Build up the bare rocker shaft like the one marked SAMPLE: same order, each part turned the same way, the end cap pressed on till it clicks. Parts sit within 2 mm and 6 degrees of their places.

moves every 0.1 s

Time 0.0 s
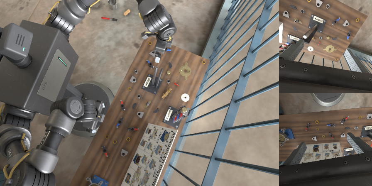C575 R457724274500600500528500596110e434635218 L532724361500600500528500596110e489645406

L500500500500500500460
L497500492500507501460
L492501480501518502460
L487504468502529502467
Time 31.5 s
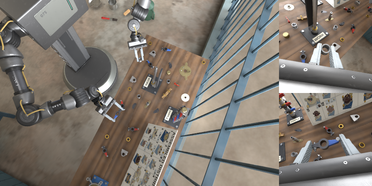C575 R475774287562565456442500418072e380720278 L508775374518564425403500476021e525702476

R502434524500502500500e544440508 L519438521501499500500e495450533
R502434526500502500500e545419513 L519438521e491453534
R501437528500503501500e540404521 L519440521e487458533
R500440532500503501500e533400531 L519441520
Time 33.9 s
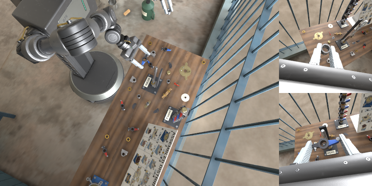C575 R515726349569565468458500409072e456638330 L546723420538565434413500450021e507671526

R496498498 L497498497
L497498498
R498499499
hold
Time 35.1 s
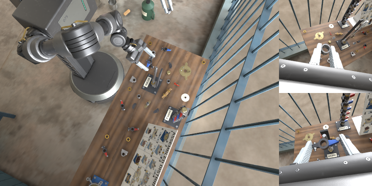C575 R521729346569565468458500409072e458642328 L546723420538565434414500450021e507671526

R523511488
R516508491
R508507496
R502508499
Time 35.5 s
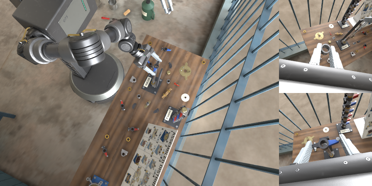C575 R529734342569565467457500409072e461648324 L546722419538565434414500450021e507671526

R500512501
R500516501
R500520500
R499525500
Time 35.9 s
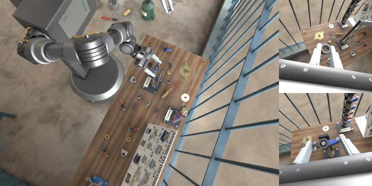C575 R529740342569565467457500409072e464653325 L546723420538565434414500450021e507671526

R499535500e514524505
R499546501e517533507
R499552500e518544502
R499554500e516550498
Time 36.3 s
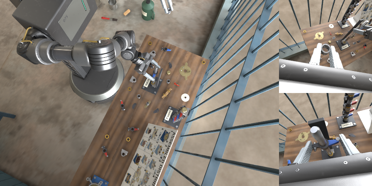C575 R529759342569564467457500410072e471667326 L546723420538565434414500450021e507671526

R499554500e512556491
R499553500e508560488
R498553500e504561487
R499553500e499560487
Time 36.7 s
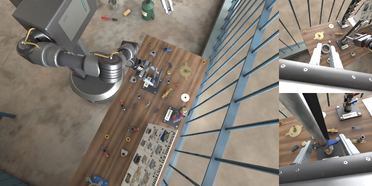C575 R529782342569565467457500410072e475692322 L546722420538565434414500450021e507671526

R499547500e496551489
R499537500e494541489
R499525500e494528494
R499516500
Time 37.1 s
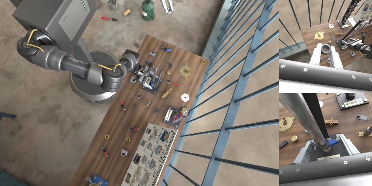C575 R529799342569564467457500410072e473710318 L546722420538565434414500450021e507671526

R499507500
hold
hold
hold
R500500500500500500500
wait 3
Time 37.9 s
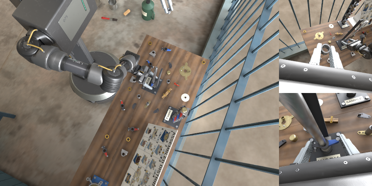C575 R529800342569564467457500410072e473711318 L546722420538565434414500450021e507671526

R500500500500500500510 L494502485500499500500
R498498501500500500508 L487504468500498500500
R490491504 L481506451500498500500
R481484507 L477506440500497500500e527472431
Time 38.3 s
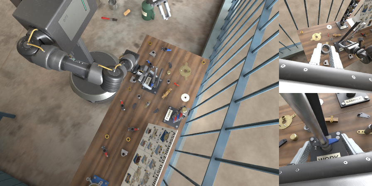C575 R528799343569564467457500409080e473711318 L542724408540565435415500448021e514666514

R477481507501499501500 L474506437500497500500e522468419
R476483502501497503509e501485497 L474506438500497500500e515471413
R472491486501493507500e492478474 L474507438500496499500e508476410
R468500469501489512500 L475507439500496499500e498480409
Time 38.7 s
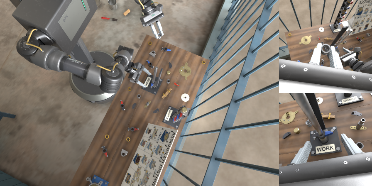C575 R517793343568568472463499407084e472705314 L531727381543565437418500443021e521653477

R464506454502486516500 L476507439500497500500e490485415
R462506447504485517500e440486412 L476506442500497500500e485490424
R462505444505485516500e427495415 L480504455e485495441
R464505444505486514500 L487502471499498499500e488498461
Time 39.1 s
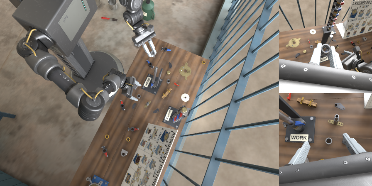C575 R502796321554583487483496402089e450700280 L522730357546565439420500440021e516649445

R467504444505487512500e425501445 L494501487499499500500e493499481
R469504444505488511500e427503456 Le498500495
R468505441506488509500e433499467
R469504441506488507500
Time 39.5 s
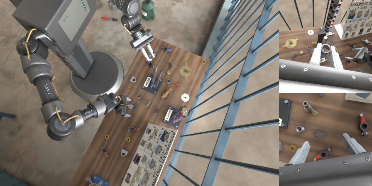C575 R488798297541591502501502400089e420699261 L521730354546564439421500439021e514649440

R468502441506488505500e444502483
R467501442507488502500
R466501442506488500500
R467501443504488497500
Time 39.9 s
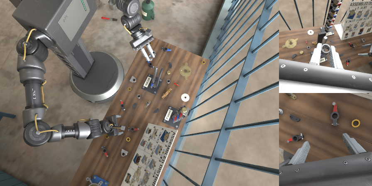C575 R474799271535592518519511402089e398700255 L521730354546564439420500439021e515649440

R466502443502489494500
R466503444501490492500
R468505447498492489500
R470506450496494487500
